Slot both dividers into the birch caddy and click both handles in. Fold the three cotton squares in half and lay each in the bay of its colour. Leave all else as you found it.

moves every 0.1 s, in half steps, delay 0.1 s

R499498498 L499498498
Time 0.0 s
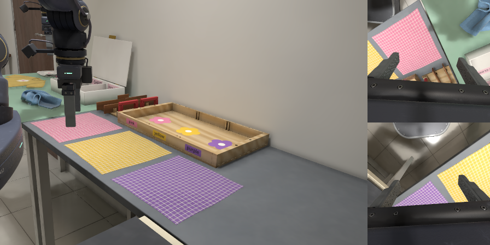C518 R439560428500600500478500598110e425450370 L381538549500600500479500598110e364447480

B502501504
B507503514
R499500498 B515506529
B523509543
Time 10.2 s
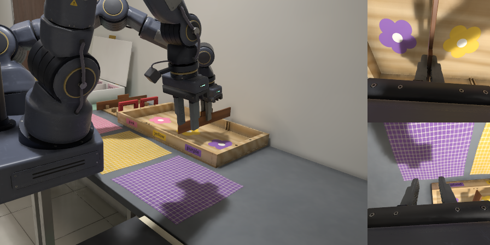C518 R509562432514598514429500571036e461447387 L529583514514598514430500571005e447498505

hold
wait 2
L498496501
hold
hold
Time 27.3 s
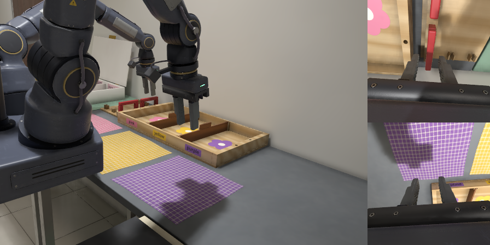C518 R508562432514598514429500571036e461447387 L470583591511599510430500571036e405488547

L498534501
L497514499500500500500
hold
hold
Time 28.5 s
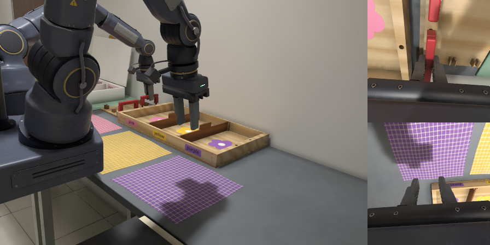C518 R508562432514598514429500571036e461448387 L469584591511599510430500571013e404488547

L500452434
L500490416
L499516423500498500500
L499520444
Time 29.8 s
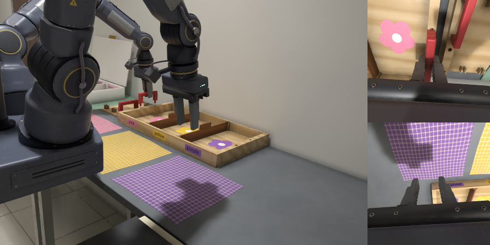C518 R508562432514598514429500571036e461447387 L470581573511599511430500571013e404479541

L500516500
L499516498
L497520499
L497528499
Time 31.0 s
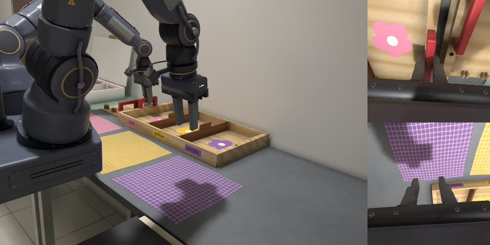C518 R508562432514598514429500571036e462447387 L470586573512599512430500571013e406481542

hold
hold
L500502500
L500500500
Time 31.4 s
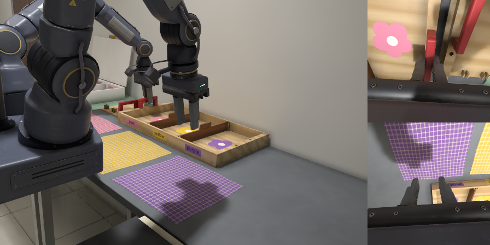C518 R508562432514598514429500571036e461447387 L470586574512599512430500571013e406481542

L497498499
hold
L497506499497500499500
L496516500496498500500
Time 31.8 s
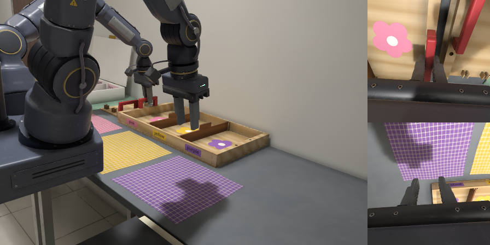C518 R508562432514598514429500571036e461447387 L470586574512599511430500571013e406481542

L496510500
L496498500
L496496500
L496494500
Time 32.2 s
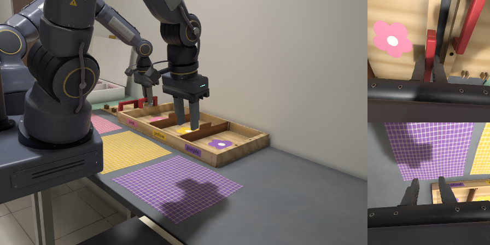C518 R509562432514598514429500571036e462448387 L470586574512599511429501571013e406481542

hold
hold
L496490500
L496486500
hold
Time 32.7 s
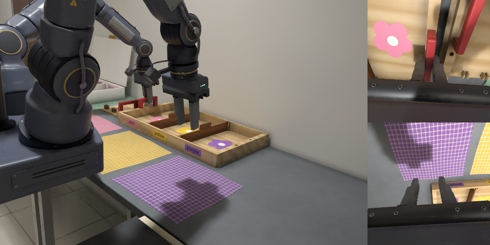C518 R508562432514598514429500571036e461447387 L470586574511599511429501571013e406480542

L498488501
hold
hold
L497496499
L497502499
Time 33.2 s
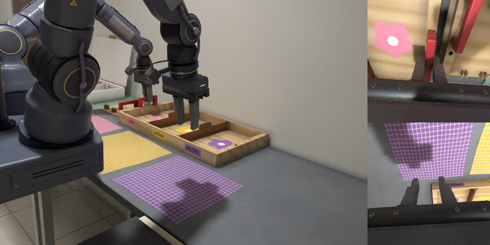C518 R508562432514598514429500571036e461447387 L470585574511599511429500571013e406480542

L497504499
L497502499498500501523
hold
hold
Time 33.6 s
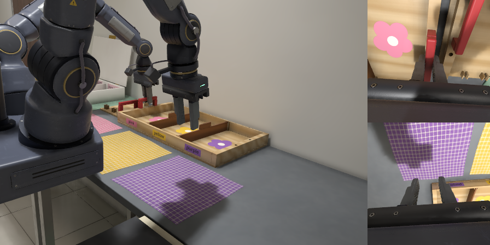C518 R508562432514598514429500571036e461447387 L470586574511599510429501571013e406481542

hold
hold
hold
R496500502 L499494498
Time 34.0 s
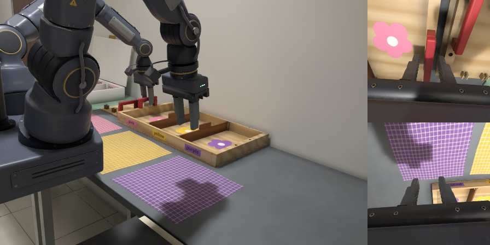C518 R508562432514598514429500571036e461447387 L470587574511599510429501571036e406481542

R487502523 L497472499
R477504549 L496446500500498500500
R466504576 L484428495499490498500
R460506593 L466426489499480498500
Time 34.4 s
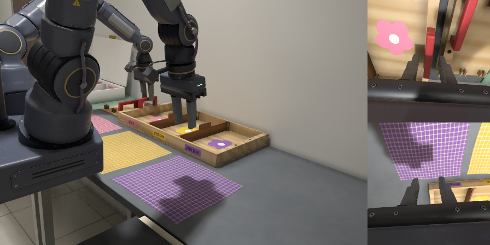C518 R506563439514598514429500571036e465447391 L469580574511599510429501570036e403476540

R455508605 L448448485498470501500
R455508605 L439480483498464501500
R455508605 L434498484498462501500
R454508603 L433500482498460501500
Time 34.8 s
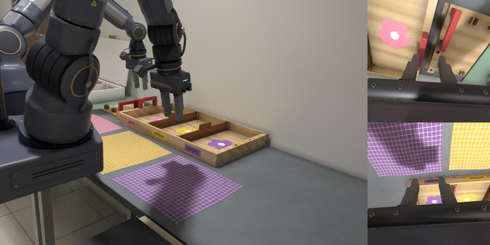C518 R497565460514598513429500571036e471447407 L459571571509599511415502553036e396467535

R454508603 L434498479498460501500
R454508603 L434498479498460501500
R453508606 L432498480498460501500
R456508604 L435500481498462501500
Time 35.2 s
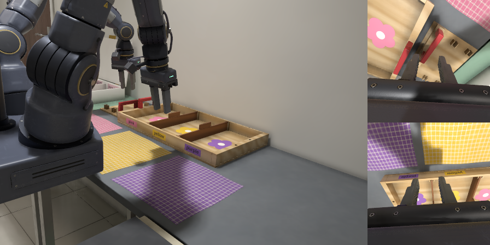C518 R488567481514598513430500571036e471449426 L445571567505599512404502527036e390461530

R455508602 L435500481498462501500
R455508602 L435498481498462501500e472480486
R455508605 L432498480498460501500e469480485
R455508605 L432498480498460501500
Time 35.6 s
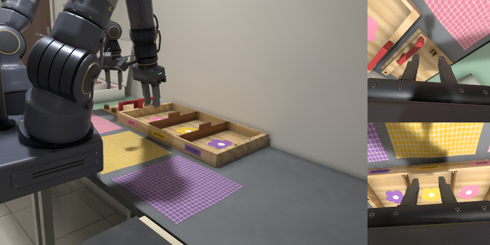C518 R478568503514598513430500571036e467454444 L432571563502599512400502499036e384457526

R457510601 L434500479498460501500
R457508601 L436498478498462501500
R457508601 L437498480498462501500
R453508606 L434498479498460501500
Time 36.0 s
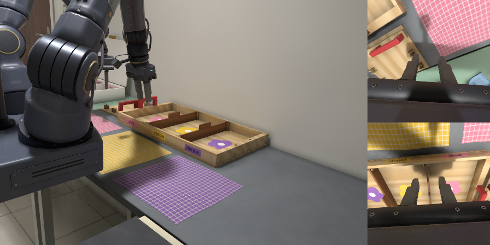C518 R469571524514598513430500571036e462462460 L419572560498599510404501472036e378453522

R456508604 L436498478498460501500
R456508604502500499500 L435498476498460501500
R457508601 L433504477498462501500
R456510604 L428516476499462503500
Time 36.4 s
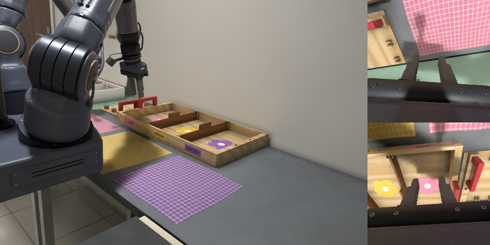C518 R460573546514598513430501571036e456474474 L405572556496600508416501446036e372451518

R456514604 L423542476499468503500
R459520600 L428564476500476500500
R466526580 L444566481500488500500
R477524558 L462554484
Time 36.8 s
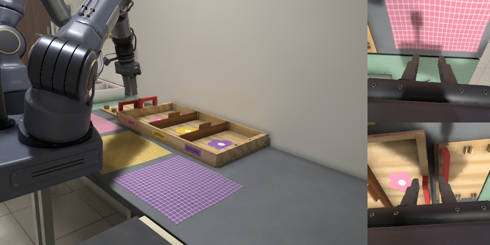C518 R451577567514598513430501571036e448494486 L391581551494600506429500430036e374453522

R489512529 L481528490
R496502509 L493510495
hold
hold
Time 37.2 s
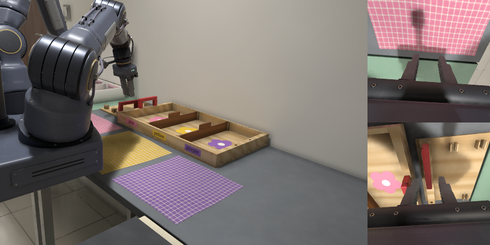C518 R449579572514598514430500571036e446500489 L387587550493600507429500430036e377455524

L501498497
hold
hold
R502498495
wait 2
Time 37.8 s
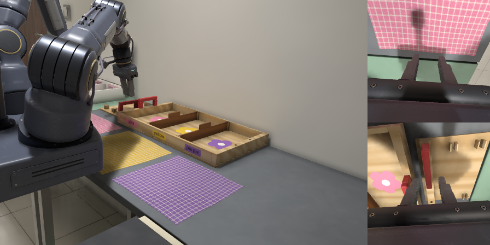C518 R449579572514598514430500571036e447500489 L387587550493600507429500430036e377455524

hold
R495518491
R492538486
R492552486
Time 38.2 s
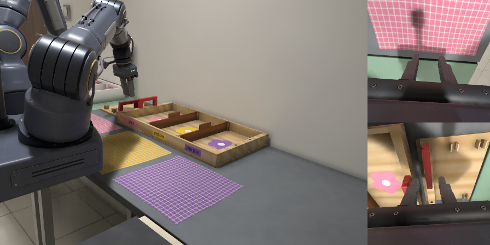C518 R449582571514598514430500571036e446500489 L387587550493600507429500430036e377455524

R496548493500500500464
R500534496
R502512499
hold
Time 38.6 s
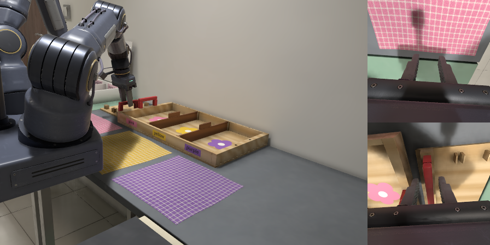C518 R448590570514598514430500571031e446503490 L387587550493600507429500430036e377455524

R499498498
hold
hold
hold
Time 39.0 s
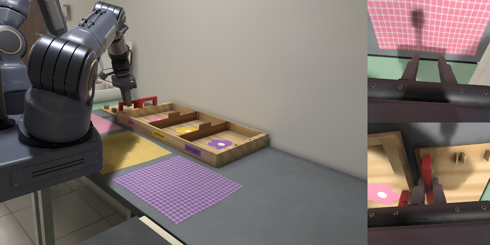C518 R448591571514598514430500571013e446504490 L387587550493600507429500430036e377455524

hold
R500474496
R500446496
R499414498
R503402494
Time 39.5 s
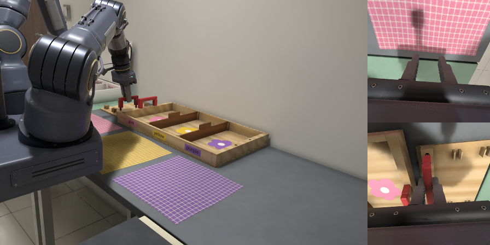C518 R448581570514598514430500571013e446498488 L387587550493600507429500430036e377455524

R523410480
R549432460
R571464443
R582486433
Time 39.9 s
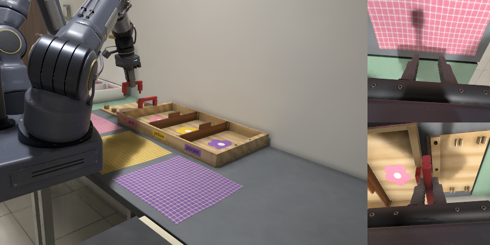C518 R456567564514598514429500571013e452485481 L387587550493600507429500430036e377455524

R586496428
R588498427
R585498431
R585500431e558470452
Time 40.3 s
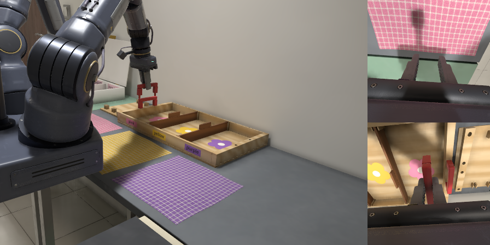C518 R474567550514598514429500571013e463474472 L387587550493600507429500430036e377455525

R587498430
R587498430
R589496429
R586498428
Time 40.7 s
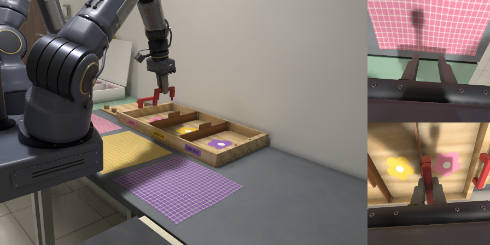C518 R490567538514598514430500571013e472470464 L387587550493600507429500430036e376455524

R588498427
R585500431
R585498431
R583498432
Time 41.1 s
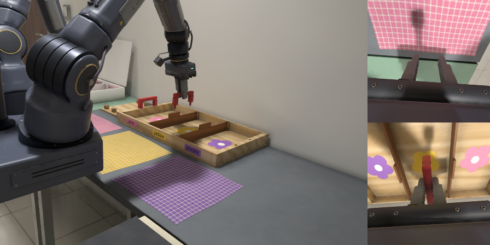C518 R510567522514598514429500571013e483466451 L387587550493600507429500430036e376455524

R587498430
R587498430
R587498430
R583498432
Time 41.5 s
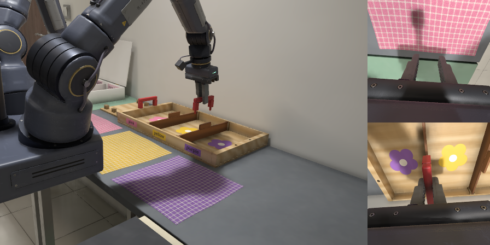C518 R527567508514598514429500571013e491466441 L387587550493600507429500430036e376455524

R587500430
R584502433
R579514436
R572526440
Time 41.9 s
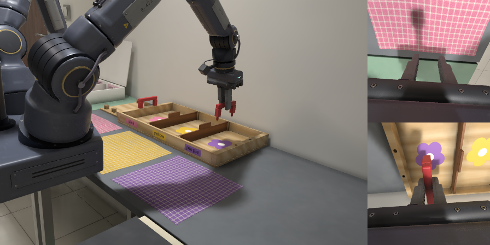C518 R545568495514598514430500571013e498468433 L387587550493600507429500430036e376455524

R559538450
R548542462
R535542472
R526540477
